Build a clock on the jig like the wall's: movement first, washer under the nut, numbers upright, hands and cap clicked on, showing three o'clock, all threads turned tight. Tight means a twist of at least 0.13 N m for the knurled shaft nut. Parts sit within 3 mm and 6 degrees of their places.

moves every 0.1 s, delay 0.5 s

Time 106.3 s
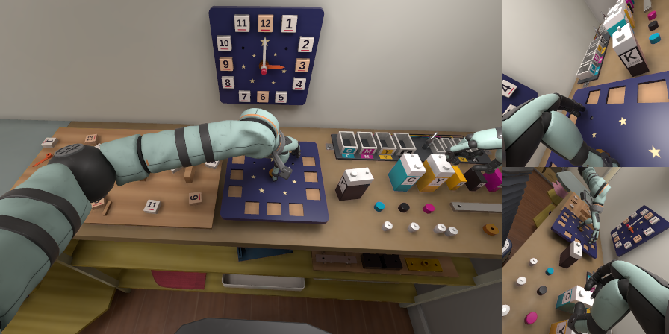C552 R608600322500600501411500545013t514522591i515557591m505537562e631536244 L521623342501600501432501427081t519510603i518411604m503410605e433578302 E503544

L495498502t500499501
Lt502502501
Lt502504500
hold
hold
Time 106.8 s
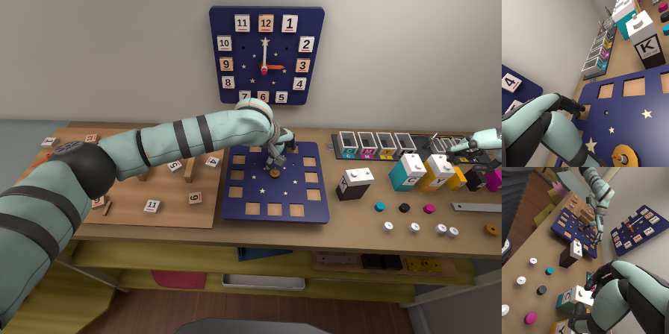C552 R608600322500600500411500545013t514522591i515557591m505537562e631536244 L519623349501600501432501427081t511508603i518411604m503410605e434577302 E503544

hold
hold
hold
L508499498
L516499496
L516498495
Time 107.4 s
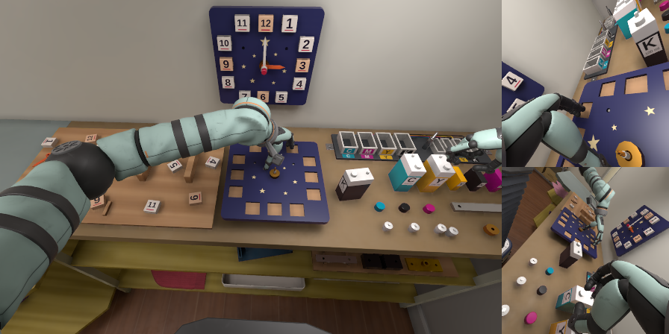C552 R608600322500600500411500545013t514522591i515557591m505537562e631536244 L518623350501600501432501427081t512511603i518411604m503410605e433577303 E503544

L514498494
L510498491t504500500
L506498488t506502500
L501498486t506504499
L496498485t505505499
L491499488t503506498
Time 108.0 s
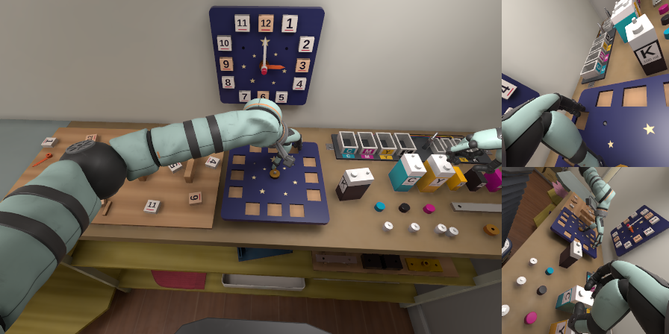C552 R608600322500600500411500545013t514522591i515557591m505537562e631536243 L524623348501600501432501427081t508510603i518411604m503410605e438577303 E503544

L487499493
L486499498t498500500
L487498503e490496501
L490498507t496498501
L492499511t496498501
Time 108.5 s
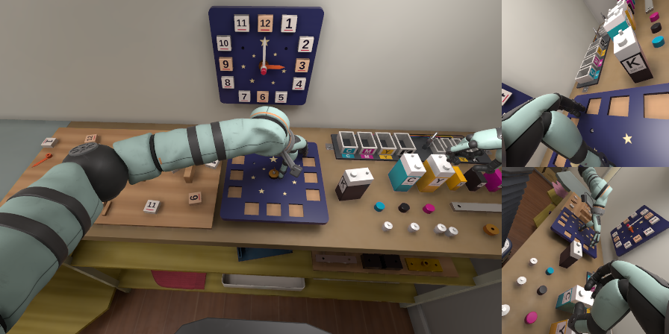C552 R608600322500600500411500545013t514522591i515557591m505537562e631536244 L526623342501600501432501427081t515510604i518411604m503410605e438578303 E503544

L497499513t495496501
L501499513t495493502
L499499510t497493502
L495498507t499494502
L494498504t501499501
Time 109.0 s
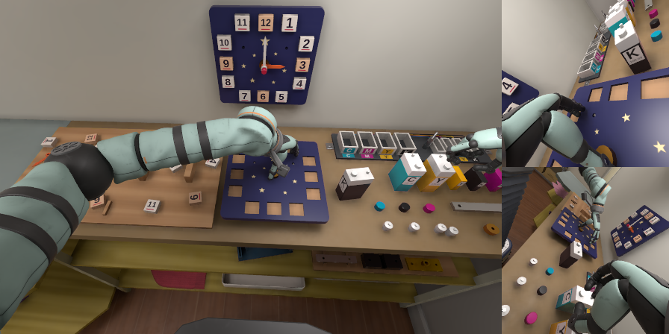C552 R608600322500600500411500545013t514522591i515557591m505537562e631536244 L520623344501600501432501427081t516515602i518411604m503410605e433577303 E503544

Lt502502500
hold
hold
L497498489t501497501i500505501m500503500
L495498480t501492501i500511501m500509500
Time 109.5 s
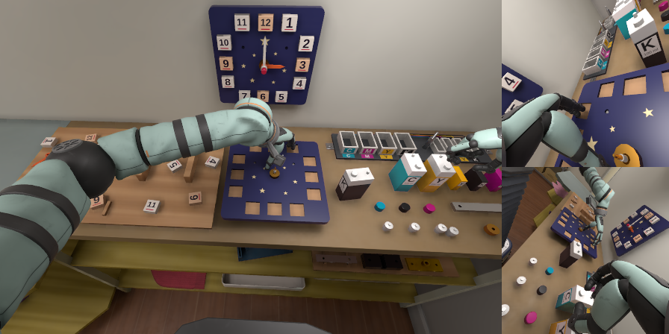C552 R608600322500600500411500545013t514522591i515557591m505537562e631536243 L518623349501600501432501427081t510508604i518411604m503410605e434576303 E503544

L493498476t501486501i500514501m500513500
L493497476499500500500t500487500i500512500m500512500
L493497478t500489500i500511500m500512500
L495498483499497501500t500489500i500512500m500512500
L497499490499482501500t500488500i500511500m500512500
